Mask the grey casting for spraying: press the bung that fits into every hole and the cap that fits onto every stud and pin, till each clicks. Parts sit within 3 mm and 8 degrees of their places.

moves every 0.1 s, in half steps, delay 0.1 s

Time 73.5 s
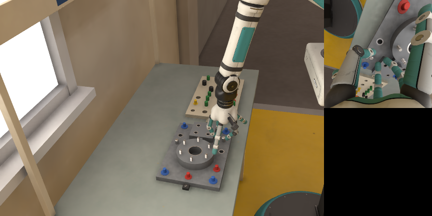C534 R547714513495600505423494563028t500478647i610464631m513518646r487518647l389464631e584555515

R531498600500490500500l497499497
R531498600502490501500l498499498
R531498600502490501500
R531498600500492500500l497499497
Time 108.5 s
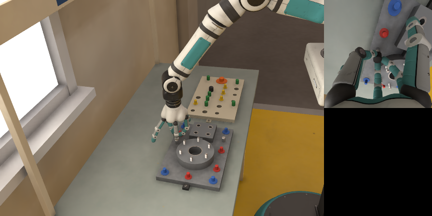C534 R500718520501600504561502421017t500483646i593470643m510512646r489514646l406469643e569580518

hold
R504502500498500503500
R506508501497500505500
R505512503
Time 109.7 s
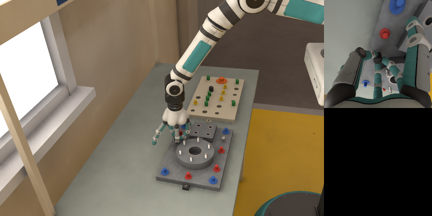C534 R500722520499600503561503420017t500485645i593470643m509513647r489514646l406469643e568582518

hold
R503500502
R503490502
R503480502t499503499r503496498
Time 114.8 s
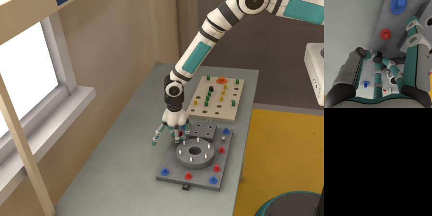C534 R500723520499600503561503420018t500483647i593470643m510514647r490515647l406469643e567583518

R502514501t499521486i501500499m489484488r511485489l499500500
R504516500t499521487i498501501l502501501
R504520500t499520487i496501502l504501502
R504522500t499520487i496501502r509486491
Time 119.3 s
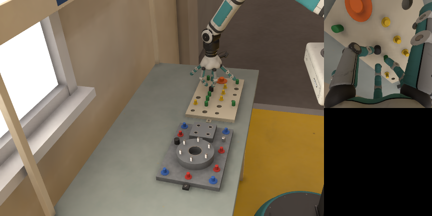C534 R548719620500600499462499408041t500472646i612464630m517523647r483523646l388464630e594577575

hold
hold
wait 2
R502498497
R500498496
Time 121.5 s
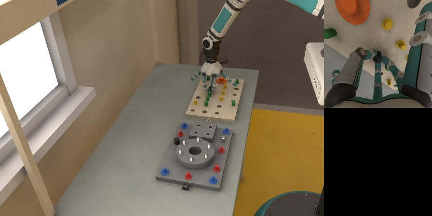C534 R548726620500600500461500408018t500482647i610464632m510513647r490514647l388464630e592582576

R501466489500506500500t500507497i495501504r504495497
R502450476500514500500i497501503l506502505
R503446446500524500500i499501501r503496498l506502505
R502452419500532500500l506502504
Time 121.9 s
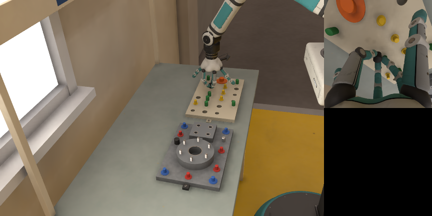C534 R548717614500600500452500412017t500483647i603466638m509513647r490513646l395466636e593573571

R503466401500536500500i499500500l506502504
R504480395498536499500i499500501l506502504
R502492394498536499500i498501502l506502504
R501496395498538499500i496501503
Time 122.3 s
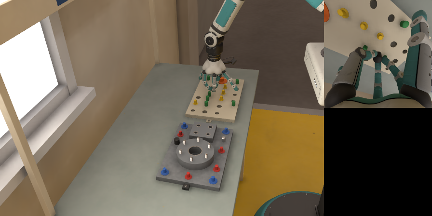C534 R548712592500600500430500428017t500483647i603467638m509513647r490513646l403469641e592563560

R502498394500538500500i499501501
R502498394500536500500
R502498394498536499500
R504500395497538501500
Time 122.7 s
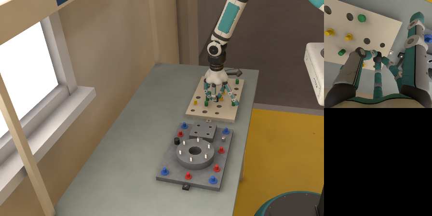C534 R548712568500600501413501451017t500483647i601468639m509513647r490513646l405469643e589558548

R504498395499538502500
R504498395500536500500
R502500394498536499500
R502500394497538501500
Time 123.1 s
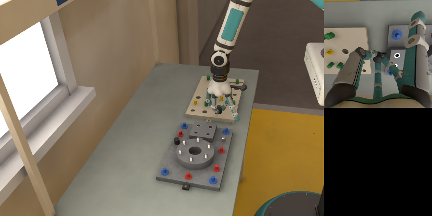C534 R548713545500600501403501477017t500483647i601468639m509513647r490513646l405469643e586556535

R503502401497538501500
R503504408497538501500
R503508421500538500500
R502512439500534500500
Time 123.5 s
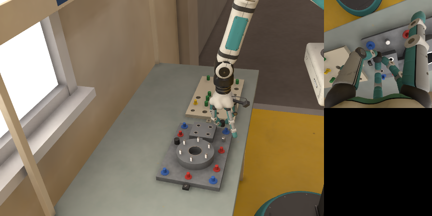C534 R548714524500600501400500506017t500483647i601468639m509513647r490513646l405469643e584555522

R503514463497524501500
R504512481497514501500
R504506493
hold
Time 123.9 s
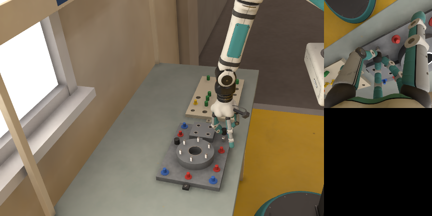C534 R549716519500600500402500518017t500483647i601468639m509513647r490513646l405469643e582557518

R502498501
hold
R501498503500502500500
hold
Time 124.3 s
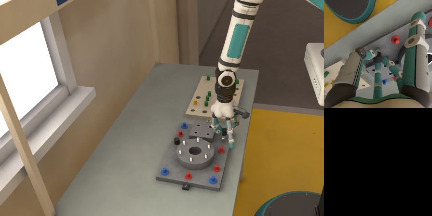C534 R549716519500600500402500518017t500483647i601468639m509513647r490513646l405469643e582557518

R502504501
R501512503498500499500
R499516502
R499516502
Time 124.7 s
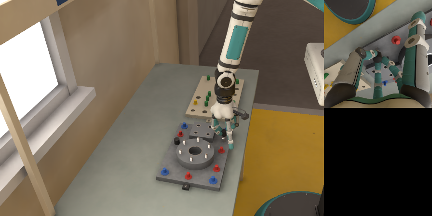C534 R548719519501600499402501519017t500483647i601468639m509513647r490513646l405469643e580560519

R503514502
R503510502500500500500
R501506503
R502506501
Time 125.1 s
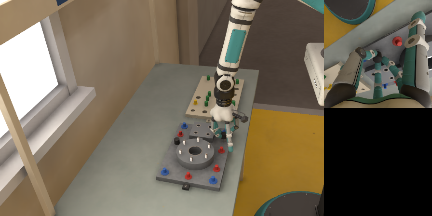C534 R548722519501600500402501519017t500483647i601468639m509513647r490514647l405469643e579562519

R502504501
Rr504495497l501500500
hold
hold
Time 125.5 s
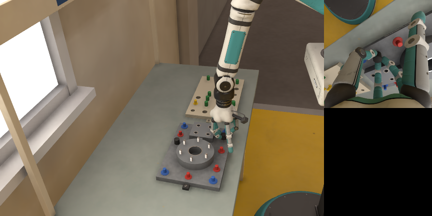C534 R548722519501600500402501519018t500482647i601468639m510513647r490514647l406470643e578562519

hold
hold
R503498504
hold
R503500504
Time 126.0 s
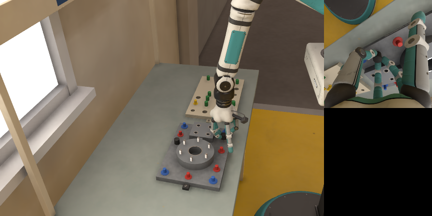C534 R548722519501600500402501519018t500482647i601468639m510513647r490514647l406470643e578562519

hold
hold
R502504501t500508496i501499499m495493496r505493496l499500500
R502510501t500515492i502499498m491489493r508488493l498499499
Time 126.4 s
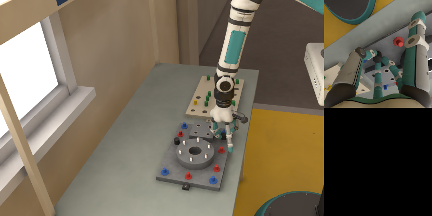C534 R548723519501600500402501519018t500482647i601468639m510513647r490514647l406470643e578563519

R502512501t500522487i501499499m488484488r512483488l500499500
R502512501t500522486i500500499m488484488l503501501
R502514501l504501502
R501514503i501500500l504502502
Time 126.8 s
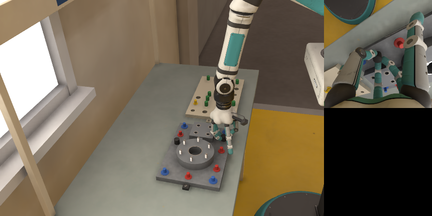C534 R548726519501600500402501519016t500483647i599468641m509512647r491513646l407469643e576566519

R501512503
R503516504
R501516503i500500499m489485489r510485489l501501501
Ri498500501
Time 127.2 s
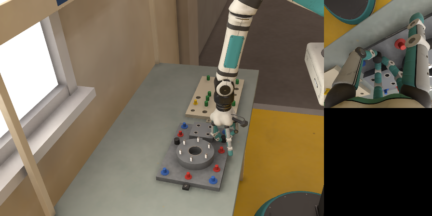C534 R548727519501600500402501519015t500482647i600468640m509512646r491512645l410471645e576566519

R503506502i496501502m489485489r510486490l501500500
R503500502t500523486i494502503l501500500
R503496502
R503492502i495502502
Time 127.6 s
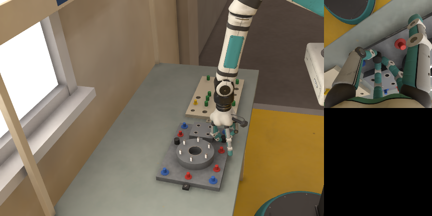C534 R548727519501600500402501519015t500482647i594469643m509511646r491512645l411471645e576566519

R503492502i495501502
hold
hold
R503496504t500512494i500501500m494492495r506492495
R501500503t500499500i502500499m500499500r500499500
